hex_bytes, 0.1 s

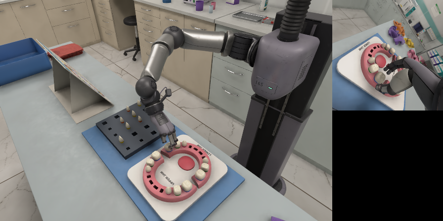R -22 565 515, -1 100 0, 54 1 -84, 38, tips 13 14 105, 20 64 105, 5 64 106, -9 34 49. Base. Camera 645, -3 64 77, 100 5 0

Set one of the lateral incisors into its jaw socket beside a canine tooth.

7ED7807F58007FF8DF83780080080080080080080080080080080180D800800800
